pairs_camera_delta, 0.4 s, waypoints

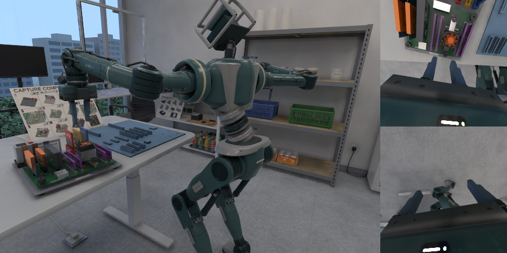R 469 -183 1472, -4 96 29, 91 15 -38, 110. L -391 -28 787, -4 96 28, 67 -18 72, 32. Base. Camera 413, 3 -96 -28

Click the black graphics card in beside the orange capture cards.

R: position x=+0 y=+0 z=+0 | L: position x=+14 y=-9 z=+2 rotation rx=+0.3 ry=+0.1 rz=-0.2 | base forward=+0 left=+0 turn_left=+0.0
